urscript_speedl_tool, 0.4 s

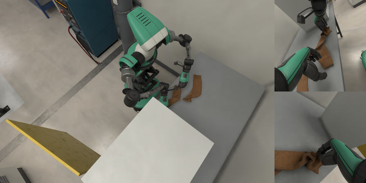R 188 1161 360, 0 100 -6, 4 -6 -100, 0, tips 16 50 120, 23 59 127, 6 55 127, -13 47 121, -27 49 109. L 343 1128 572, -1 100 -2, 25 2 97, 55, tips 15 -12 125, 21 -82 125, 4 -82 125, -13 -82 122, -27 -85 110. Base. Camera 1993, -5 91 40, 100 5 0

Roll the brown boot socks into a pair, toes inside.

speedl(in_tool([0.000, 0.001, 0.000, 0.00, 0.00, 0.00]), a=5) # right
rq_move(255) # right
set_thumb([0.000, 0.000, 0.000]) # right
set_index([0.000, 0.000, 0.000]) # right
set_middle([0.000, 0.000, 0.000]) # right
set_ring([0.000, 0.000, 0.000]) # right
set_little([0.000, 0.000, 0.000]) # right
speedl(in_tool([0.011, -0.035, 0.089, -0.01, -0.02, 0.00]), a=5) # left
rq_move(110) # left
set_thumb([0.000, 0.000, 0.000]) # left
set_index([0.000, 0.000, 0.000]) # left
set_middle([0.000, 0.000, 0.000]) # left
set_ring([0.000, 0.000, 0.000]) # left
set_little([0.000, 0.000, 0.000]) # left
set_base([0.000, 0.000, 0.000])
